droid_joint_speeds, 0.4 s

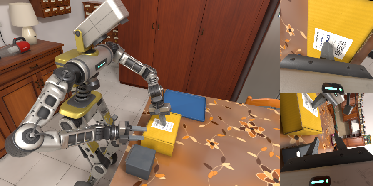R joints 61 75 -109 132 -58 -41 33, 414 -177 149, 86 48 -17, 17 4 98, 50. L joints 61 11 -71 91 42 -95 -22, 488 -9 98, 35 -1 -94, -94 2 -35, 0. Torso joints 407. Base. Camera 567 -735 751, -25 80 -54, 94 33 4

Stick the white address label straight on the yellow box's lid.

[0.00, 0.00, 0.00, 0.01, 0.00, 0.00, 0.00, 0.54, -0.01, 0.04, 0.02, 0.24, 0.02, -0.16, 0.12, 1.00, 0.000, 0.000, 0.000, 0.000]
